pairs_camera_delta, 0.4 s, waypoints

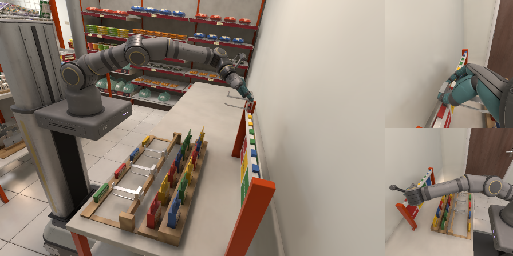R 216 -113 683, 68 71 17, -23 43 -87, 14, tips 14 21 104, 14 57 105, 5 38 53. Base. Camera 1313, 11 -87 -48

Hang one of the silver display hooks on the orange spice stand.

position x=-4 y=+23 z=+13 rotation rx=-0.1 ry=+0.0 rz=+0.0 grip=-14 thumb thumb_x=+2 thumb_y=+17 thumb_z=-5 index index_x=+2 index_y=-17 index_z=-5 middle middle_x=+0 middle_y=+0 middle_z=+0 | base forward=+0 left=+0 turn_left=+0.0
